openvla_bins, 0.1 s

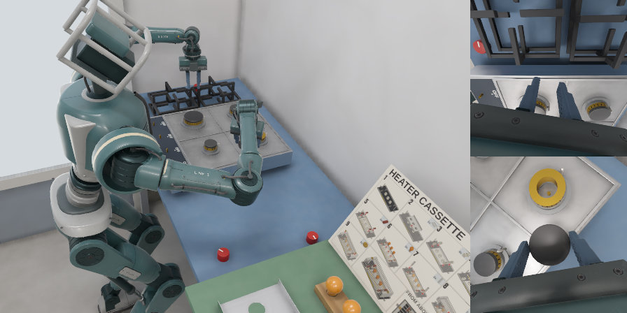R 46 -53 1542, 4 47 88, 97 20 -15, 67. L -173 -295 1780, -2 86 50, 98 -7 17, 30. Base. Camera 1066, 6 -78 -62

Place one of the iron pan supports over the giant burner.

137 115 140 128 142 139 129 111 125 133 126 118 120 69 128 128 128
